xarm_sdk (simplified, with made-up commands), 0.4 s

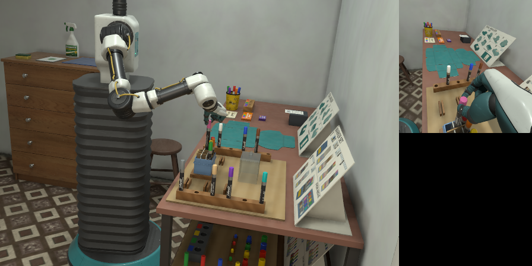R 433 -274 238, -22 44 -87, 73 66 15, 3, tips 15 35 124, 15 61 125, 6 45 63, -10 43 56, -22 42 51. Base. Camera 411 -1879 731, -1 95 -32, 100 3 7
arm.set_servo_cartesian([433.1, -273.9, 237.9, 170.2, -27.9, 136.7])
arm.set_gripper_position(28)
arm.move_thumb(14.7, 34.5, 124.2)
arm.move_index(15.5, 60.7, 124.9)
arm.move_middle(6.2, 44.8, 62.8)
arm.move_ring(-10.4, 42.7, 55.7)
arm.move_little(-22.0, 41.7, 50.7)
base.move(0.0, 0.0, 0.0)

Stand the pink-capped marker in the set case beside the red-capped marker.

arm.set_servo_cartesian([432.7, -273.2, 231.0, 170.2, -27.8, 136.6])
arm.set_gripper_position(0)
arm.move_thumb(16.7, 50.5, 119.2)
arm.move_index(17.5, 46.7, 120.9)
arm.move_middle(6.1, 44.8, 62.8)
arm.move_ring(-10.7, 43.0, 55.4)
arm.move_little(-21.5, 41.7, 50.6)
